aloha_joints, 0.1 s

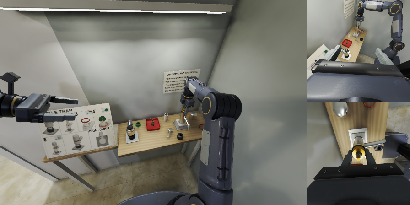R joints -4 39 -22 61 -6 77 77, 573 -340 168, 0 0 -100, -100 -2 0, 39. L joints 5 -1 -15 85 46 95 94, 398 237 425, 24 -87 -43, -94 -32 12, 110. Torso joints 458. Base. Camera 57 -14 684, 77 -14 -62, -17 -98 0
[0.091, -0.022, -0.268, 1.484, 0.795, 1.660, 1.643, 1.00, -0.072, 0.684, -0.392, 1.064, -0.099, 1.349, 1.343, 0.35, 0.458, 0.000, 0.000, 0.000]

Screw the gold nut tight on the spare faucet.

[0.091, -0.022, -0.268, 1.484, 0.795, 1.660, 1.644, 1.00, -0.122, 0.701, -0.497, 1.064, -0.027, 1.347, 1.800, 0.01, 0.458, 0.000, 0.000, 0.000]
